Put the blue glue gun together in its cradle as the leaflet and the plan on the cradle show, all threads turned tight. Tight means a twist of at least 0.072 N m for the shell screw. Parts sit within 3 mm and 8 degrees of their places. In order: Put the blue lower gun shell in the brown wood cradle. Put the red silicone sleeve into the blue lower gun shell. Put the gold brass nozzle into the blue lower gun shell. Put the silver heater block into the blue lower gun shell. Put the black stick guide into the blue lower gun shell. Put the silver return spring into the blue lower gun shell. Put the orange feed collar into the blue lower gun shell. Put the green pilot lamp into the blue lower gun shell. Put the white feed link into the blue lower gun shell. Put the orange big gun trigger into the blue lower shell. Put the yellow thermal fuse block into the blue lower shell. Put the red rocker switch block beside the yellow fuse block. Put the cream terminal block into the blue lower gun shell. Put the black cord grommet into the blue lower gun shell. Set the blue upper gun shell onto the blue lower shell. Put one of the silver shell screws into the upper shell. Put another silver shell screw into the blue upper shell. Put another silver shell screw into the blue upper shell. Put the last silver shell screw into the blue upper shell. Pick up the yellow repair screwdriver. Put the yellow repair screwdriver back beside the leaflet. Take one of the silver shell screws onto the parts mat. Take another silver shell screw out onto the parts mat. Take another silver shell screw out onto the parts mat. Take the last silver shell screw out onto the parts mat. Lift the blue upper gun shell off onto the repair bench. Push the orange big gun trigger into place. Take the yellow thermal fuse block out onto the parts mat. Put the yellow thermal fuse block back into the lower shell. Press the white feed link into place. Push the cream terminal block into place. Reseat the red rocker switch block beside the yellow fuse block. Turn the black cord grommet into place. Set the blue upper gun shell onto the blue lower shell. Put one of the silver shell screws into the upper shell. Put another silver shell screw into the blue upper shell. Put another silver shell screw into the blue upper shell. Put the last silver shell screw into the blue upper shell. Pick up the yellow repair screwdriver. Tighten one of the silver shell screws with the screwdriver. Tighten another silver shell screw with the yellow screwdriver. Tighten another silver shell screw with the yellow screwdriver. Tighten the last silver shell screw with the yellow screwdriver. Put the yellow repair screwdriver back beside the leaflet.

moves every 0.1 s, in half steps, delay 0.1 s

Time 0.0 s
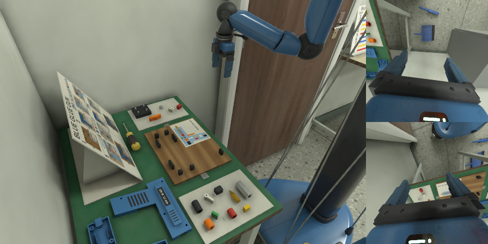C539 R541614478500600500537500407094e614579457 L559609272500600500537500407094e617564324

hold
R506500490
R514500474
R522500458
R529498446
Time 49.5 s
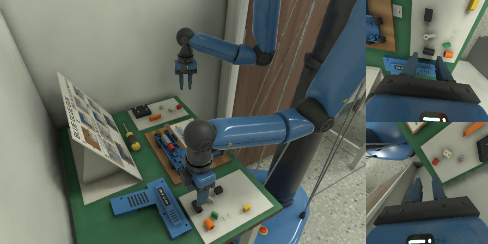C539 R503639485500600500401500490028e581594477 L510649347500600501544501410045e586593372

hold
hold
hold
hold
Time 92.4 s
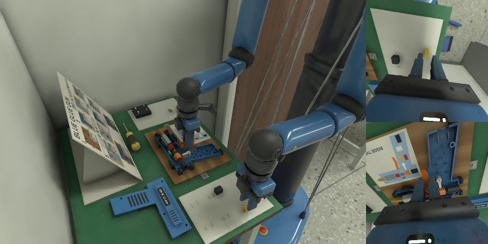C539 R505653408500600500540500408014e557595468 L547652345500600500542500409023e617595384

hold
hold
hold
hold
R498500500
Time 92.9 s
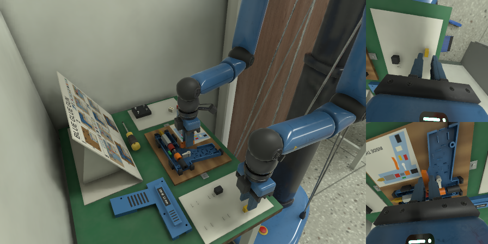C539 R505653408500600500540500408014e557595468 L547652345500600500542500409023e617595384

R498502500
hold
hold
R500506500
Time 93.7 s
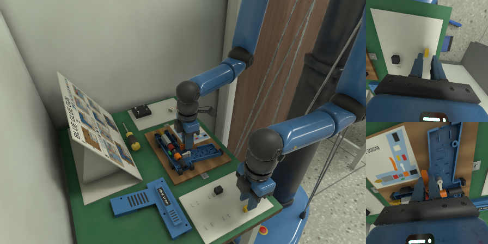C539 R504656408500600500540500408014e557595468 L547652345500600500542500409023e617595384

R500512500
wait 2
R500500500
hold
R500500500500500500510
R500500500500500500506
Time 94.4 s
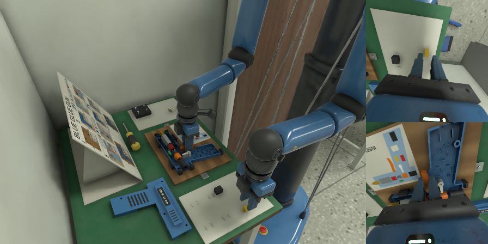C539 R504658408500600500540500408014e557595468 L547652345500600500542500409023e617595384

hold
hold
hold
hold
R502472500 L500516502500496500500
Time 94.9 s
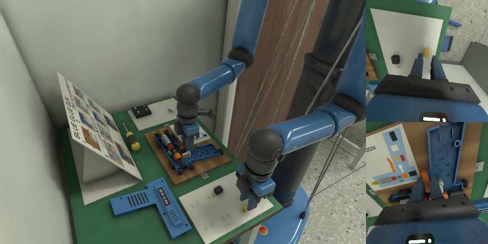C539 R504658408500600500540500408020e557595468 L547652345500600500542500409023e617595384

R500448506500504500514 L500532502500492500500
R496444534500516500500 L500534502500494500500
R493452566500530500500 L500530502500498500484
R489472590500542500500 L500518502
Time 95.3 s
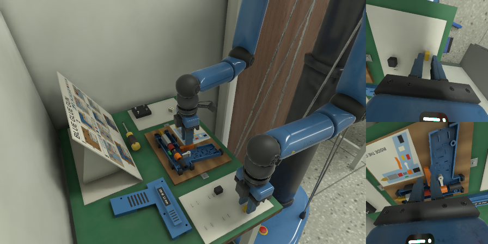C539 R504649411500600500535500406020e558595470 L547658345500600500545500411023e617595384

R487490606500550500500
R487500610500552500500
R487502610502552500500
R487500610502552500500
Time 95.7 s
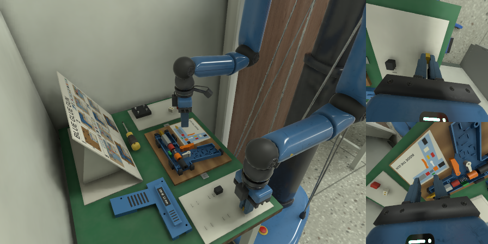C539 R501646433500600499500499400034e566596478 L547660345500600500545500411010e617595384

R487500610502552500500
R487502610502552500500
R487502610502552500500
R487502608502550500500
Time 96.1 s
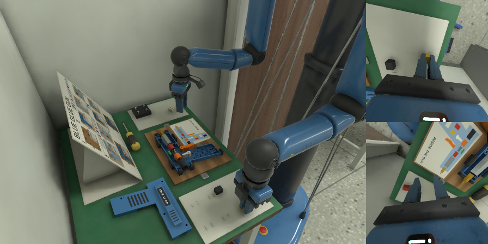C539 R498646457500600499461499408034e574595481 L547660345500600500546500411010e617595384

R487506602502548500500
R491520570502534500500
R494532536502516502500
R498524514502506502500
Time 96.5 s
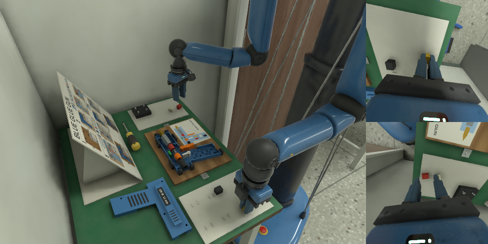C539 R496648477501600499433500425034e575595479 L547660345500600500546500411010e617595384

hold
hold
hold
L500478500
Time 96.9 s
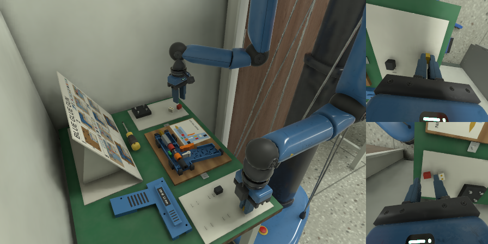C539 R495651479500600500431500427034e575595478 L547660345500600500546500411010e617595384

L498454502
L492438516502500500500
L480434532504500502500
L465458556506500502500
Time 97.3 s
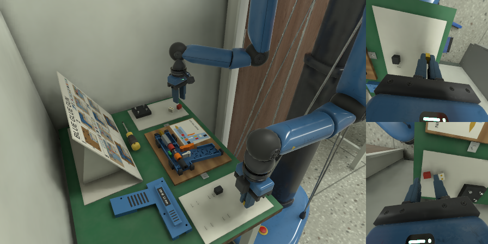C539 R495651479500600500431500427034e575595478 L546651347500600500546500411010e617595384

L453486578508500502500
L447498587508498504500
L445500589510498506500
L447502589510500506500
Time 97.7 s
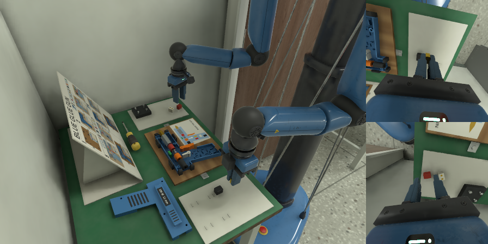C539 R495651479500600500431500427034e575595478 L536646362498600505546505411010e614595381

L447502589510500504500
L447500587508500504500
L447500589508500504500
L447500589510498504500
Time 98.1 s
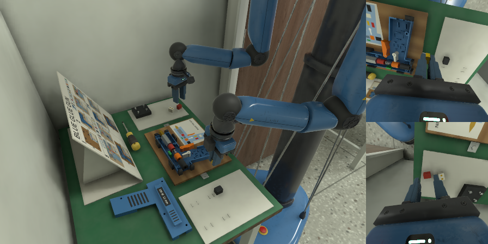C539 R495651479500600500431500427034e575595478 L525646381495599510546512412010e607596378

L447504585510498506500
L457520568508500504500
L468534550506500502500
L482540526
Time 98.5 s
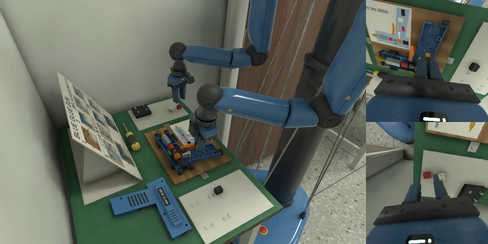C539 R495651479500600500431500427034e575595478 L514648399492598516546518413010e598595379

L496538508
L500524500500500502500
hold
hold
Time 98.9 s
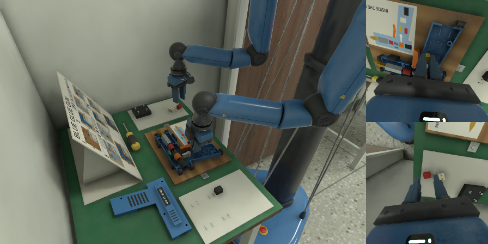C539 R495651479500600500431500427034e575595478 L511655403491598518546520413010e596595380

hold
hold
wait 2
L500502500
L500506500
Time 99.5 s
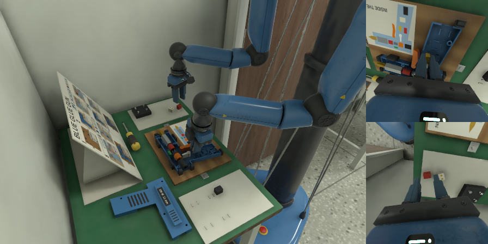C539 R495651479500600500431500427034e575595478 L511655402491598517546520413010e596595380

L500508500
L500508500
hold
L502500498
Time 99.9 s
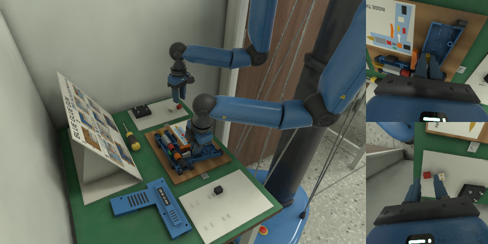C539 R495651479500600500431500427034e575595478 L511657402491598517546520413010e596595380

L500500498490500496500
L500502500480500490500
L498504502478500486500
L500504504480500488500
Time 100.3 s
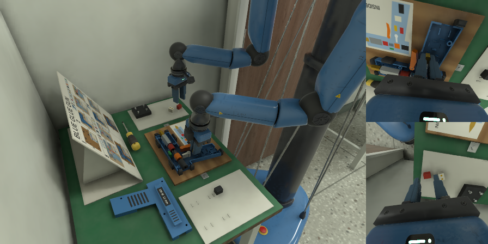C539 R495651479500600500431500427034e575595478 L511657402496600508547509412010e593595381

L500502502486500494500
hold
hold
hold
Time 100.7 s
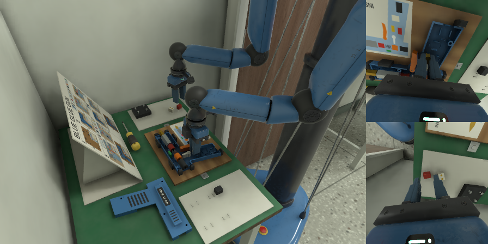C539 R495651479500600500431500427034e575595478 L511658403500600500547500412010e588594383

L500500500500500500510
L500500500500500500506
hold
hold
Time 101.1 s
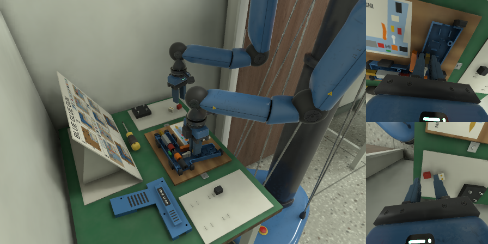C539 R495651479500600500431500427034e575595478 L511658403500600500547500412020e589594383

hold
hold
hold
hold
R498516502500502500500 L500476500
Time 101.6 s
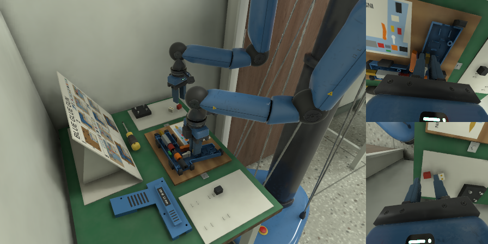C539 R495651479500600500431500427034e575595478 L511658403500600500547500412016e589594383

R498532502 L502454496500500498514
R500536500 L510446474
R500530500500500500480 L519450446
R500516500 L527470424
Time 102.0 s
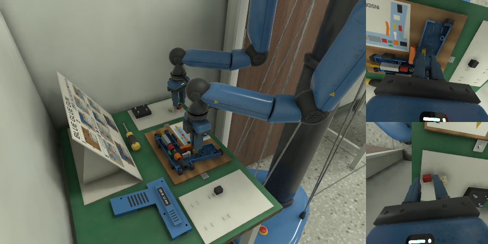C539 R495657479500600500431500428034e575595478 L513648399500600500547500412016e590594382

L531490410
L535500404500498500500
L535502404
R500500500 L533502404
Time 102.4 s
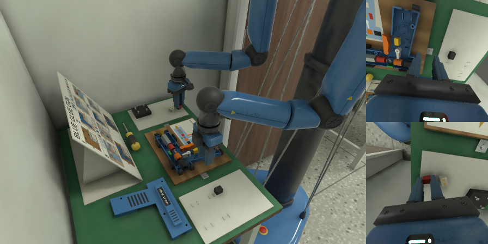C539 R495659479500600500431500428021e575595478 L520646379500600501548501412030e598595379

L533500406
R500500500500500500490 L533500408
L531502412
L523500430
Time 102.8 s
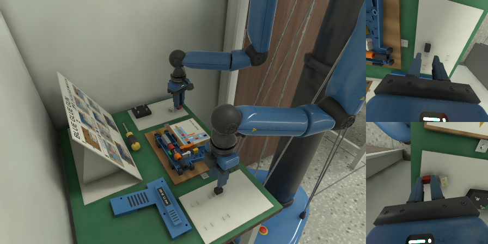C539 R495659479500600500431500428021e575595478 L527646358500600501548501412030e604596378

L516500454498498500500
L508500476
hold
hold
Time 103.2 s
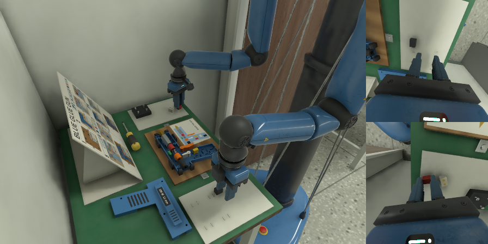C539 R495659479500600500431500428021e575595478 L531646349500600500548500412030e605596378

hold
hold
hold
R500476500
R502452496500502500500
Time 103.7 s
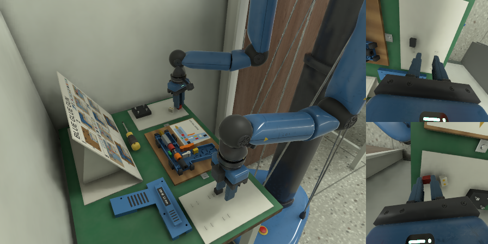C539 R495659479500600500431500428021e575595478 L530646349500600500548500412030e605596378

R506442474502504500500
R512444448504506500500
R517466424504508502500
R519490408504510504500
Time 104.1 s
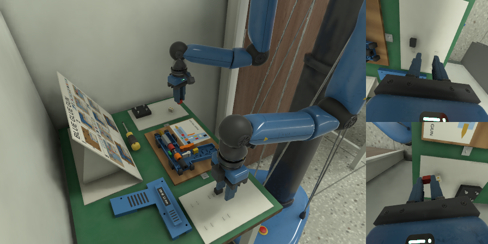C539 R496647473499600502429501430021e576595479 L530646349500600500548500412030e605596378

R521500400504510504500
R523500400504510504500
R523500400504512504500
R521502400504512504500
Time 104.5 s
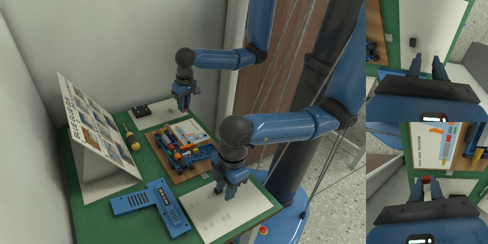C539 R501646452496600506424501435021e575595483 L530646349500600500548500412030e605596378

R521502398504510504500
R521500398504510504500
R521500400504512502500
R521500400504512502500
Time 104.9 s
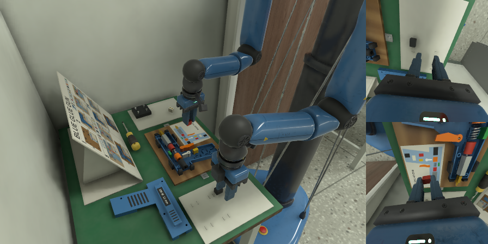C539 R506646429493599511418501442021e567596479 L530646349500600500548500412030e605596378

R521500398504512504500 L500500500
R521502402504510504500
R519512412502508504500
R515524426502508502500
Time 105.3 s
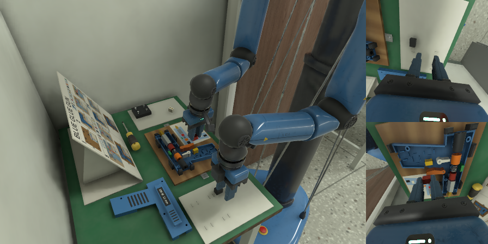C539 R511646407491598516414501450021e558594466 L530646349500600500548500412030e605596378

R510534458
R504536484500502500500
R500524498
hold
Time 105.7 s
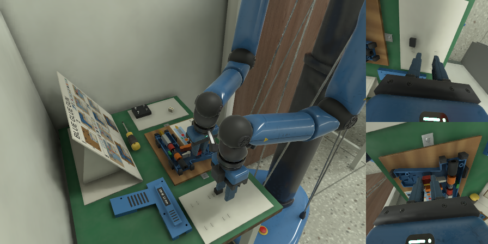C539 R514653397491598518412501453021e555593457 L530646349500600500548500412030e605596378

hold
hold
hold
hold
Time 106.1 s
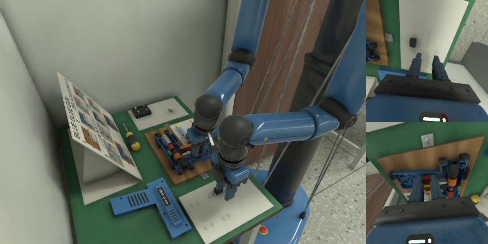C539 R513654397491598518412500453021e555593457 L530646349500600500548500412030e605596378

hold
R500504502
R500506502
R502508500
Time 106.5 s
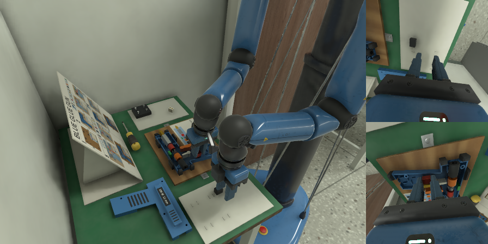C539 R513654397491598518412500453021e555593457 L530646349500600500548500412030e605596378

R502508500
R502504498
R502502498498500500500
R500502498490500496500
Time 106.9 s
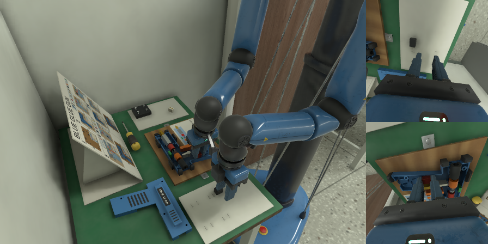C539 R514656397491598518412500453021e556593457 L530646349500600500548500412030e605596378

R498502502480500490500
R498502504476500488500
R498504504480500490500
R500502502488500494500
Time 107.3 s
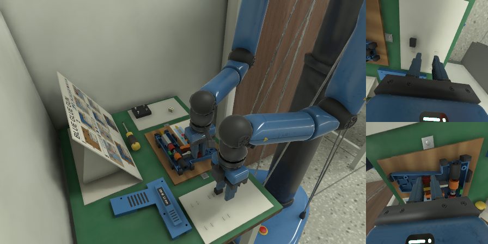C539 R513656397498600503412500453021e557594462 L530646349500600500548500412030e605596378

R500500500
hold
hold
R500500500500500500510
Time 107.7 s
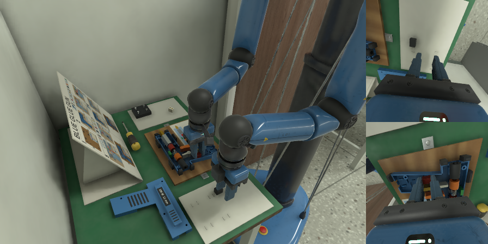C539 R513656397500600500412500453021e557594464 L530646349500600500548500412030e605596378

R500500500500500500506
hold
hold
hold
hold
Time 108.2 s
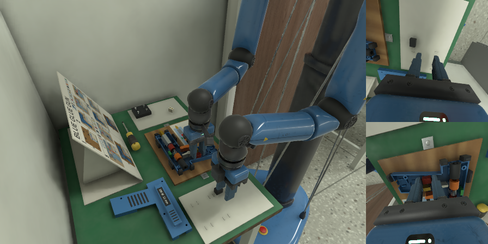C539 R513657397500600500412500453027e557594464 L530646349500600500548500412030e605596378

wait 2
R500474502
R498452508500498500500
R488450536500492500500
R477460566500486498500
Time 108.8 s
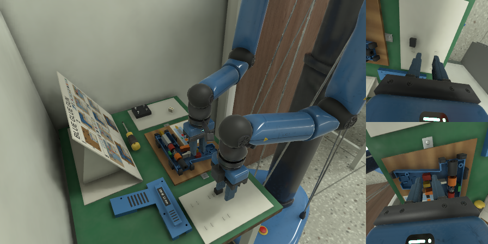C539 R513651398500600500412500453027e557594465 L530646349500600500548500412030e605596378

R471478588500482498500
R467494598500480500500
R465500600500480500500
R465500598502480500500
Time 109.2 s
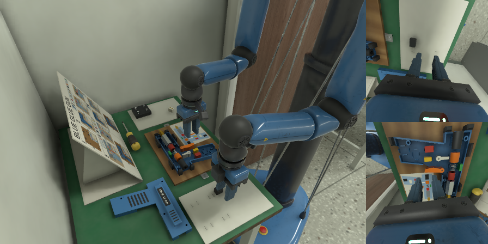C539 R507646416500600499419500442027e562595474 L530646349500600500548500412030e605596378

R465502598502480502500
R465502600502480502500
R465500600502478502500
R465500600502478500500
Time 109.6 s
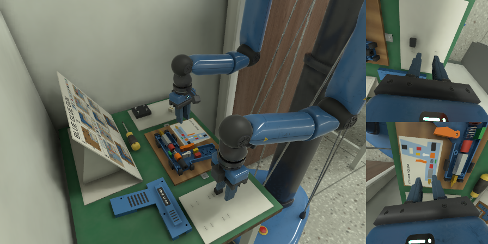C539 R499646438500600499429500430027e567596479 L530646349500600500548500412030e605596378

R463500600502480500500
R463502600502480500500
R465508596502480502500
R469514586500482502500
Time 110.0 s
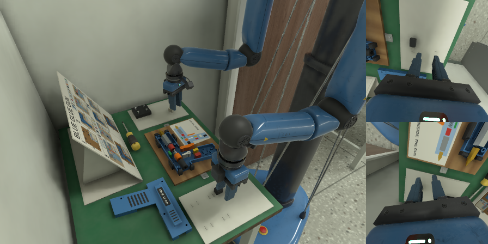C539 R491646460501600499441500419027e568596479 L530646349500600500548500412030e605596378

R481524556500488500500
R490532526
R496524508
hold
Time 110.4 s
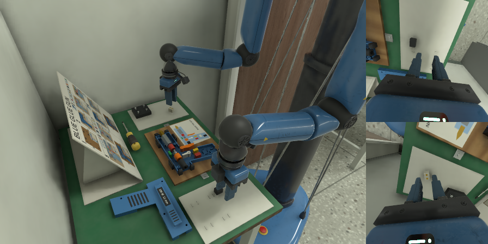C539 R486651473500600499449499414027e566596478 L530646349500600500548500412030e605596378

R500500500
hold
hold
hold
hold
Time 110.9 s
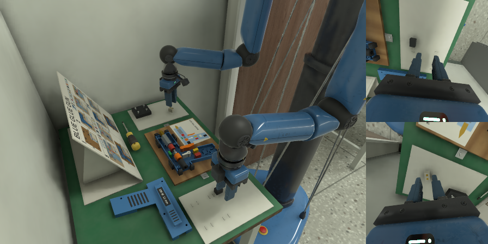C539 R486652473500600499448500414027e566596478 L530646349500600500548500412030e605596378

R500516500502506500500
R498532502502514500500
R498536502
R498532500
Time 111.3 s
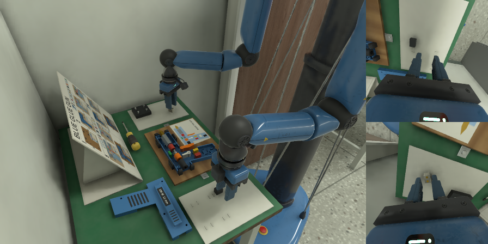C539 R486657473500600500443501418027e566596478 L530646349500600500548500412030e605596378

R500518500
hold
hold
R500500500500502500482
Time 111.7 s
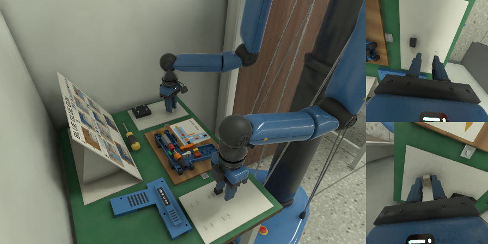C539 R486660473500600500443500418027e565596478 L530646349500600500548500412030e605596378

R500500500
hold
hold
hold
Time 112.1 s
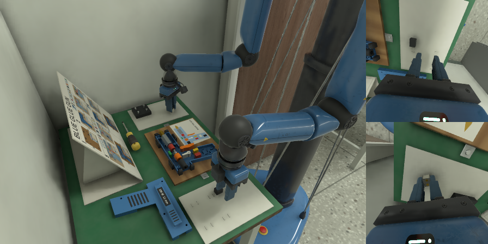C539 R486660473500600500443500418016e565596478 L530646349500600500548500412030e605596378

hold
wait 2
R500474500
R502448496
R512436476498504500500
